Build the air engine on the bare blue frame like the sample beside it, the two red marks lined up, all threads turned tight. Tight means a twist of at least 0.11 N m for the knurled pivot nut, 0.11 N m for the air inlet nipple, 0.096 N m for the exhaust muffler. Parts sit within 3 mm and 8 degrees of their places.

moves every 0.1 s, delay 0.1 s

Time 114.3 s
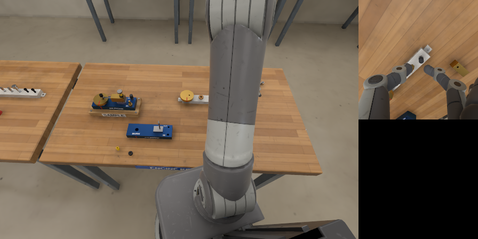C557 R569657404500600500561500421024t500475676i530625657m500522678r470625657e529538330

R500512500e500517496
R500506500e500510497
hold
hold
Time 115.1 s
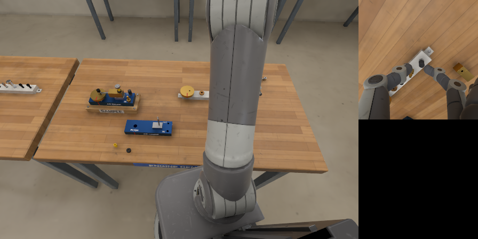C557 R569656403500600500561500421024t500475676i530625657m500522678r470625657e529536328

R499515491
R500516495
R500515498
R500512500t500504500m500496500
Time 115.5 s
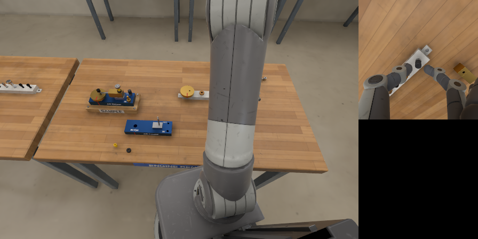C557 R569663400500600500561500421024t500475676i530625657m500522678r470625657e529537330

R500510500t500505500m500495500
R500508500t500505500m500495500
Rt500505500m500495500
Rt500505500m500495500
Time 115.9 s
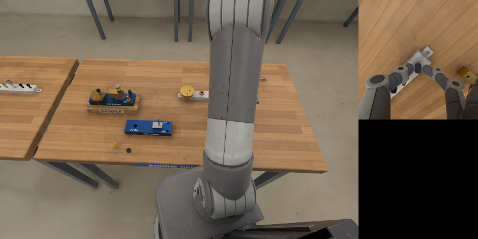C557 R569666400500600500561500421015t500479676i530625657m500518678r470625657e529538332

Rt500501500m500499500
Rt500504498i500498502m500494497r500498502
Rt500507497i500493506m500488495r500493506
R500496499t500509496m500485493
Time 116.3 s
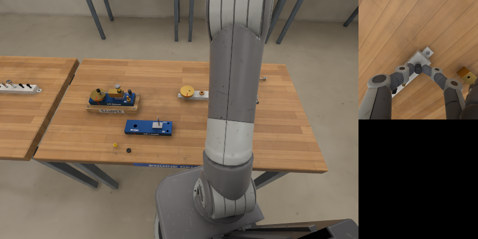C557 R569666400500600500561500421012t500481676i530624658m500516678r470624658e529538332

R500492499i500492506m500486494r500492506
R499489500t500509496i500492506m500485494r500492506
R499487500t500509497i500492506r500492506
R496482500500497500500i500492505r500492505
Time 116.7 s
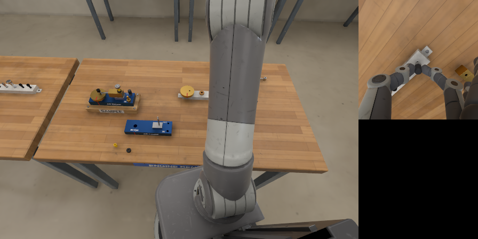C557 R569662400500600500561500421010t500482675i530613666m500516678r470613666e528536329

R492478499500491500500i500492505r500492505
R484476497500482500500i500492505r500492505
R475477495500473500500i500492505r500492505
R468479493500466500500i500492505r500492504
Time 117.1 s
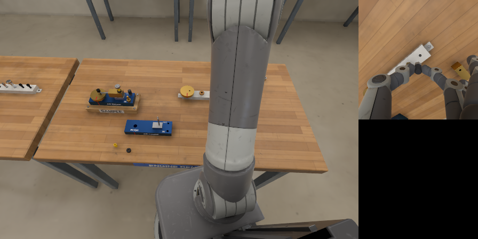C557 R563653399500600501576500435011t500482676i530605671m500516678r470605672e528531321

R466482491499462500500
R466485490499460500500
R466488490500460500500i500499500r500496502
R467489489500460500500
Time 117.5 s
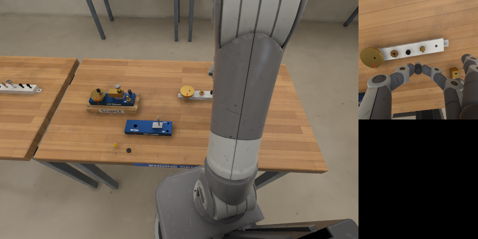C557 R548645395500600500599500489011t500482676i530598675m500516678r470598675e528527310

R467490488499460500500
R468492487499460500500i500498500r500499500
R469493486499460500500
R470493486499460501500i500497501
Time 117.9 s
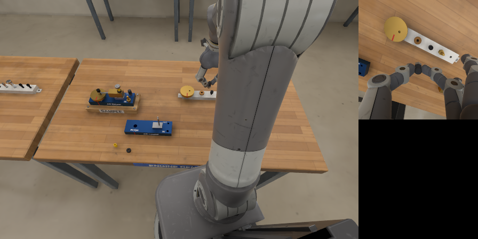C557 R534641390501600501587499550011t500482676i530596675m500516678r470594677e528524302

R470494485499460501500
R472494484500460500500
R473495483500460500500
R473495483499460500500
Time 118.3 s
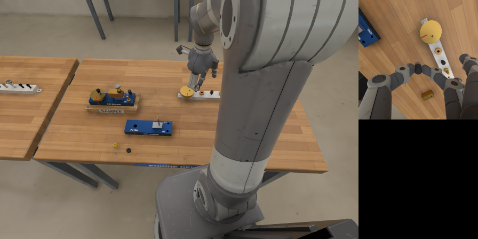C557 R521638383501600501541499591011t500482676i530595676m500516678r470594676e528522295

R474496483499460500500
R476497482499460500500
R477497481499460501500
R477497481500460501500
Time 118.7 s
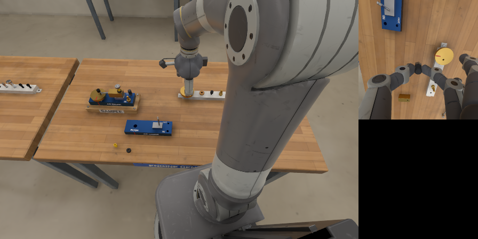C557 R508636374500600500472500596011t500482676i530594676m500516678r470594676e529521289

R478498481500460500500
R479499480499460500500
R480500480499460500500
R482500481500462500500
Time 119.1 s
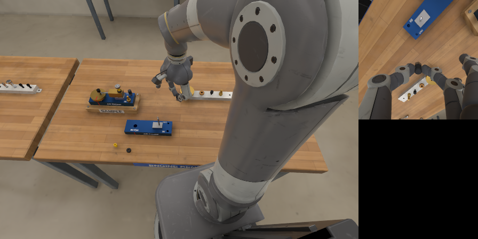C557 R500636366500600500426500567011t500482676i530594676m500516678r470594676e529520283

R484501481500464500500
R486504484499470500500
R490505488499477500500
R495503494500487500500
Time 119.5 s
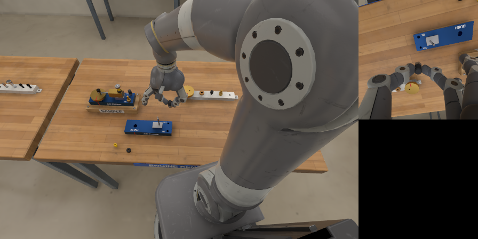C557 R493637358501600500402501522011t500482676i530594676m500516678r470595676e530520280

R499501498500496501500
R500500500
hold
R500501500
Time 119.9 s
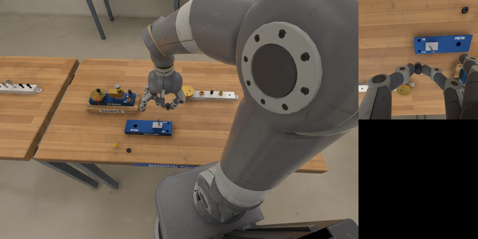C557 R492638357500600500401500515011t500482676i530594676m500516678r470595676e530520280

R499508500
R498517500
R498523500
R498525500
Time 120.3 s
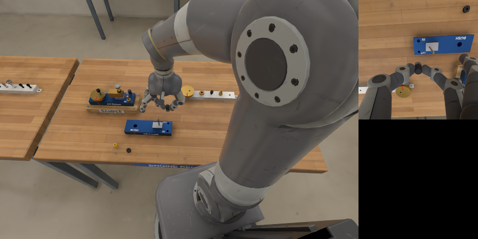C557 R491644357500600500401500515011t500482676i530594676m500516678r470595676e528520284

R499524500
R500522500
R500519500
R500517500
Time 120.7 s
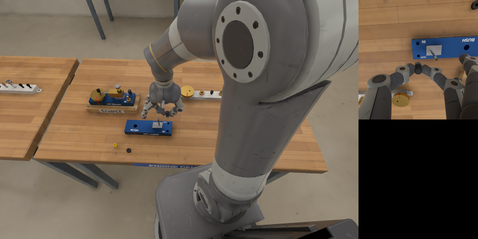C557 R491653357500600500401500515011t500482676i530594676m500516678r470595676e525521290

R500515500
R500512500
R500506500
hold
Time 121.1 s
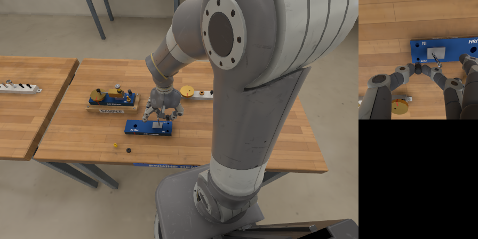C557 R491660357500600500401500515011t500482676i530594676m500516678r470594676e523522294

hold
R500504498
R500508496
R500508497
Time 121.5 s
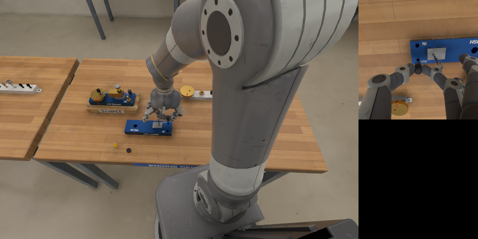C557 R491661357500600500401500515011t500482676i530594676m500516678r470594676e523522295

R500506499
R500505499
R500504500
R500502500
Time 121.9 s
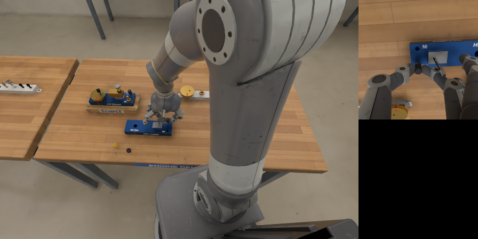C557 R491664356500600500401500515011t500482676i530594676m500516678r470594676e522523296

hold
hold
R500500500500520500500m500487495
R500500500500539500500
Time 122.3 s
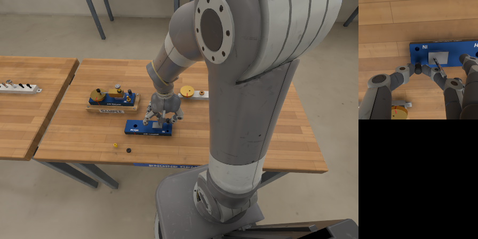C557 R491664356500600500402500519011t500482676i530594676m500516678r470595676e522523296

R499500501500544500500t500508497m500488496
R499500501500544500500
R500500501500545500500
R500500501500545500500
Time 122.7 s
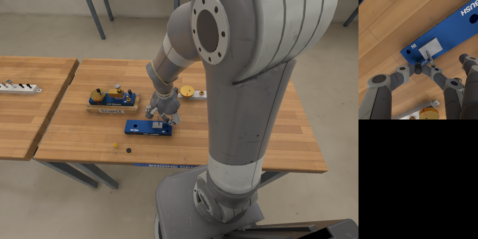C557 R491664357500600500443500582011t500482676i530594676m500516678r470595676e521523296

R500500501500545500500
R500500501500545500500
R500500501500545500500
R500500501500544500500
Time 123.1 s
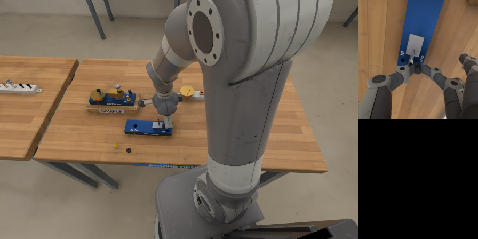C557 R491664357500600500510500600011t500482676i530594676m500515678r470595676e520523296

R501500501500544500500
R501500501500542500500t500506498m500492497
R501500500500525500500t500502499m500497499
R501500499500503500500t500499500m500501500
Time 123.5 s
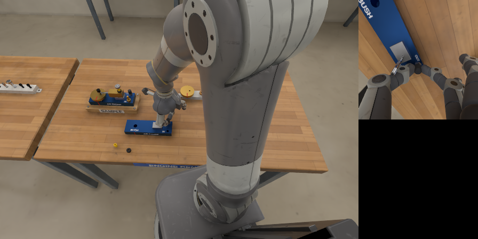C557 R491664357500600500560500580011t500481676i530594676m500515678r470595676e519523296

R501500499500478500500t500498500m500502500
R501500499500459500500t500497500m500503500
R500500500500452500500
R500500500500451500500t500499500
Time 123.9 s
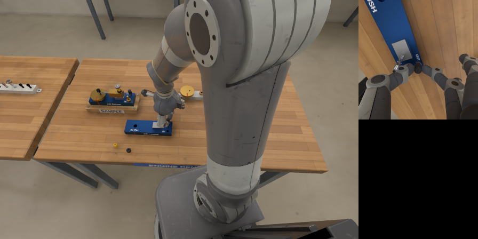C557 R491664357500600500523500597016t500479676i530594676m500518678r470595676e520523296

R500500500500451500500i500514493m500502500r500514493
R500500500500451500500i500517491r500517491
R500500500500452500500t500499500i500517490r500517490
R500500500500451500500t500501500i500520486m500499500r500520486
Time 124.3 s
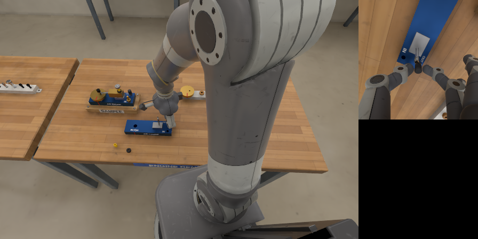C557 R491664357500600500450500587019t500478676i530608670m500520678r470608670e521523296

R500500500500451500500t500505500m500495500
R500500500500451500500
R500500500500463500500t500505500m500495500
Rt500501499m500498499
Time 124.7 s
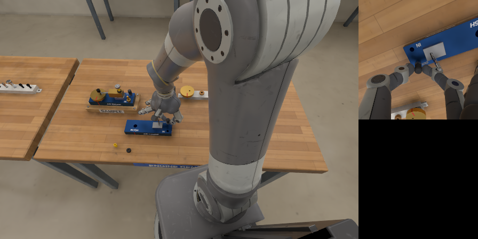C557 R491664357500600500405500530013t500481676i530623658m500517678r470623658e522523296

R500500500500509499500t500504498i500499500m500494497r500500499
R500500500500532500500t500506497i500496503m500490496r500496503
R500500500500546500500t500507497i500492506m500488495r500492506
R500500500500550500500t500507497i500493505r500493506
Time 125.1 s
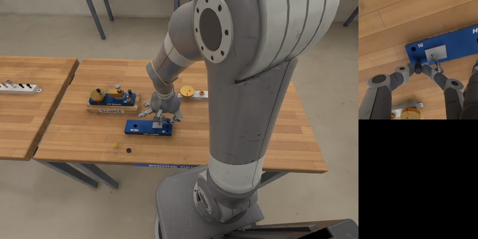C557 R491664357500600500415500553011t500482676i530617664m500516678r470617663e521523296

R500500500500549500500i500495503r500495503
R500499500500549500500i500499501m500489496r500498502
R500499500500549500500i500501499r500497502
R500499500500548500500r500493504
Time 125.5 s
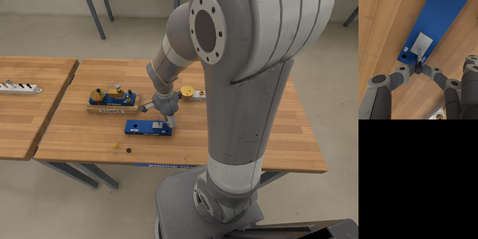C557 R491664357501600500485500599011t500482675i530607671m500516677r470610669e520523296

R500499500500549500500
R501500500501549500500i500497502r500496502
R500500500501545500500i500494503r500496502
R500499500500528500500i500495503r500495502
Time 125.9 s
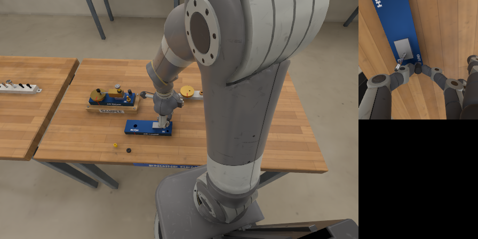C557 R491664357501600500555500583011t500482675i530605672m500516677r470603673e519523296

hold
Ri500496502r500496502
Ri500497501r500496502
hold
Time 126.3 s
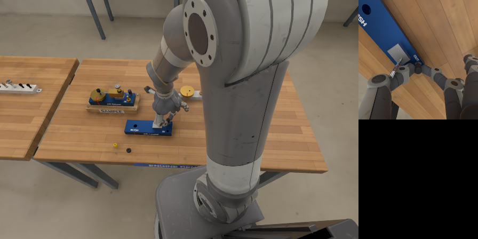C557 R491664357501600500562500579011t500482675i530600674m500516677r470596676e519523296

Ri500497501
Ri500496502
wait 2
Rt500504499m500495498
R500498500500495500500t500499500i500502499m500499500
R500498500500477500500t500498500m500502500
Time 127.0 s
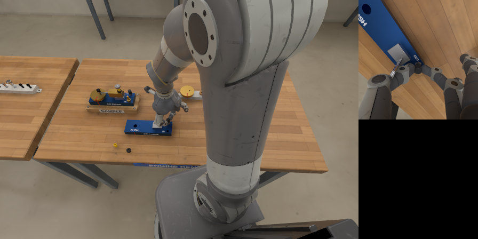C557 R491664357501600500555500583013t500480676i530596676m500517678r470595676e519523296

R500499500500460500500t500497500m500503500
R500500500500453500500
R501500500500451500500m500501500
R500500499500451500500i500512493m500501500r500513493
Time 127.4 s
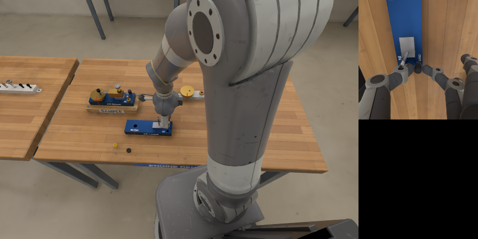C557 R491664357501600500495500600017t500478676i530598675m500519678r470595676e521523296

R500500499499451500500i500517490m500501500r500517491
R500500500499451500500t500499500i500518488r500520487
R500500501500451500500t500501500i500518487m500499500r500520485
R500500500500451500500t500505500m500495500r500514489
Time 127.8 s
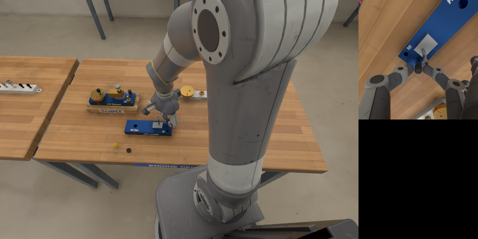C557 R491664357500600500421500562018t500478676i530621660m500519678r470619661e522523296

R500500500500452500500
R500500500500464500500t500505500m500495500
R500500500500484500500t500501499m500498499
R500500500500509500500t500504498i500498502m500494497r500497503
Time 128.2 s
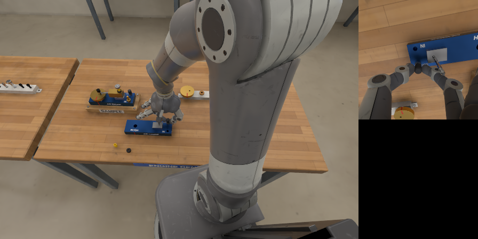C557 R491664357500600500403500524013t500481676i530625657m500517679r470625657e522523296

R500500500500532500500t500506497i500493506m500489495r500493506
R501500500500546500500t500507497i500491508r500493506
R500500500500549500500t500507497i500491507m500489496r500492506
R500499500500549500500i500492506r500492506
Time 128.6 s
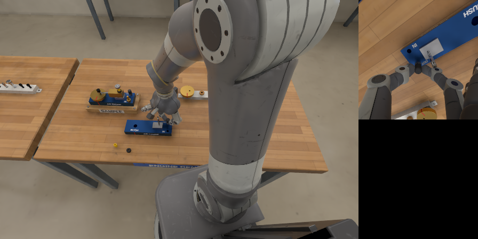C557 R491664357500600500441500581011t500482675i530614666m500516678r470616664e521523296

R501499500500549500500i500493505r500492506
R501500500500549500500i500497502r500492505
R501499500500549500500t500507498r500492505
R500499500500549500500i500501499r500493505
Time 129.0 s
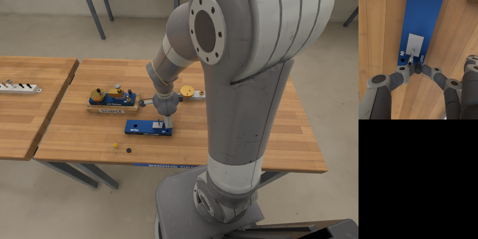C557 R491664357500600500504500600011t500482675i530606672m500516678r470607670e520523296

R500500500500549500500r500492504
R500500500501545500500t500505498i500502499m500492497r500495503
R500499500501526500500t500502499i500503499m500497499r500501499
R500499500500504500500t500499500i500502499m500501500r500506497
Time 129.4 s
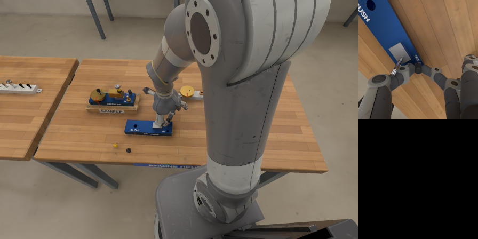C557 R491664357500600500561499580012t500481676i530605672m500516678r470602674e520523295

R500500500500479500500t500498500i500501499m500502500r500505497
R500500500500459500500t500497500i500500501m500502500
R501500500500452500500i500499500
R500500500500451500500
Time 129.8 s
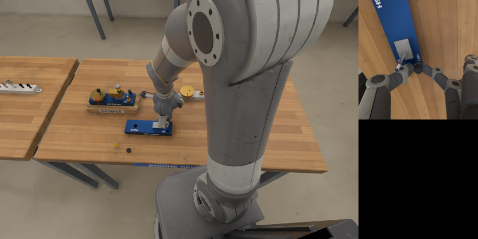C557 R491664357500600501505499600017t500478676i530604672m500519678r470606671e520523296

R500500500499451500500i500511493m500501500r500509494
R500500500499451500500i500515490m500502500r500513491
R500500500500451500500i500513490r500513491
R500500499500451500500t500501500i500511491m500499500r500511491
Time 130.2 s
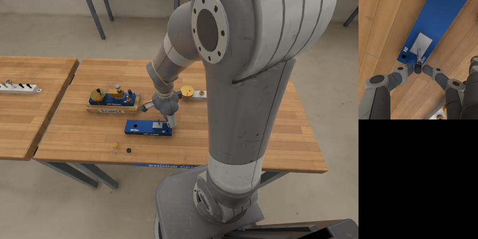C557 R491664357500600500442500581019t500478676i530617664m500520678r470618663e521523296

R500499499500452500500t500505500i500508493m500495500
R500500500500451500500
R500500500500463500500t500505500m500495500
Rt500501499m500498499
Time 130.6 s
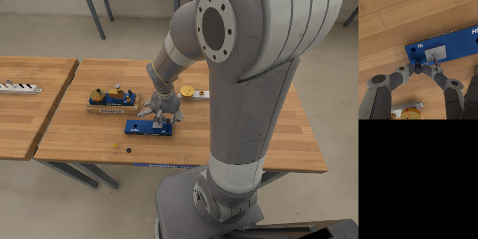C557 R491664356500600500403500526013t500481676i530623659m500517678r470624658e522523297

R500500501500509500500t500503498i500500499m500494497r500499501e496500499
R500500501500532500500t500506497i500497503m500490495r500495504
R500500500500545500500t500507497i500493506m500488495r500491508
R501499500500549500500i500492506
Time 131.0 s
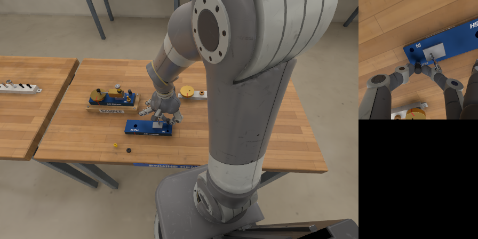C557 R491664357500600500421500561011t500481675i530619662m500516677r470620661e521523296

R500499500500549500500i500492506r500492506
R500499500500549500500i500493505r500492506
R501499500500549500500i500494504r500492505
R501499500500549500500i500495503r500493505
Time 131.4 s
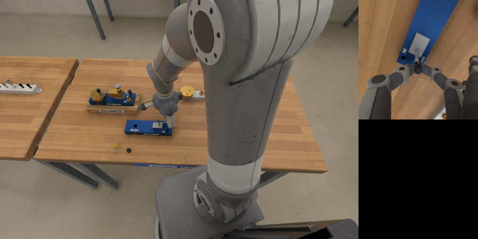C557 R491664357500600500485500599011t500481675i530610669m500516677r470610669e520523296

R501499500500549500500
R500499500500549500500i500496502r500495503
R500499499500545500500i500495503r500500499
R500499499501527500500
